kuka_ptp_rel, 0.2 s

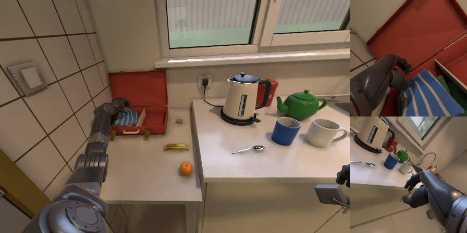R joints 94 40 -82 131 33 -89 83, 486 -80 1023, 42 5 -91, 90 10 42, 20, tips 15 29 124, 23 64 125, 6 65 125, -10 40 66, -21 39 60. L joints 32 55 34 49 48 -35 -28, 469 853 926, 46 36 -81, -64 -50 -59, 20, tips 15 -29 124, 24 -64 125, 6 -65 125, -10 -40 66, -21 -39 59. Torso joints 244. Base. Head 43 28. Camera 103 64 1354, 60 59 -53, 67 -74 -6

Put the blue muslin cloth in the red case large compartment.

L: PTP_REL {A1 0.83, A2 0.72, A3 -0.66, A4 0.23, A5 -0.99, A6 -1.36, A7 1.38}
L: GRIP(20.5)
